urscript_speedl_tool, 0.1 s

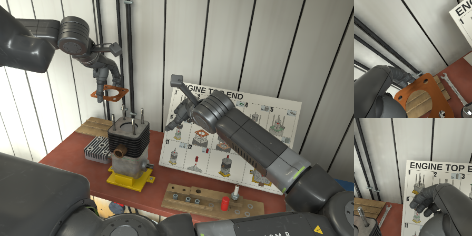R 12 398 645, -56 76 34, 37 -13 92, 60, tips 15 9 124, 21 84 125, 4 85 126, -13 84 122, -28 87 109. L -196 369 751, 1 100 1, -28 2 -96, 91, tips 15 5 124, 24 -101 126, 6 -101 125, -10 -41 61, -21 -40 56. Base. Camera 633, 3 52 85, 100 -5 0

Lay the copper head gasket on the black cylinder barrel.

speedl(in_tool([0.000, 0.000, 0.000, 0.00, 0.00, 0.00]), a=5) # right
rq_move(94) # right
set_thumb([0.000, 0.000, 0.000]) # right
set_index([0.000, 0.000, 0.000]) # right
set_middle([0.000, 0.000, 0.000]) # right
set_ring([0.000, 0.000, 0.000]) # right
set_little([0.000, 0.000, 0.000]) # right
speedl(in_tool([0.141, 0.119, -0.079, 0.00, 0.00, 0.00]), a=5) # left
rq_move(52) # left
set_thumb([0.000, 0.000, 0.000]) # left
set_index([0.000, 0.000, 0.000]) # left
set_middle([0.000, 0.000, 0.000]) # left
set_ring([0.000, 0.000, 0.000]) # left
set_little([0.000, 0.000, 0.000]) # left
set_base([0.000, 0.000, 0.00])
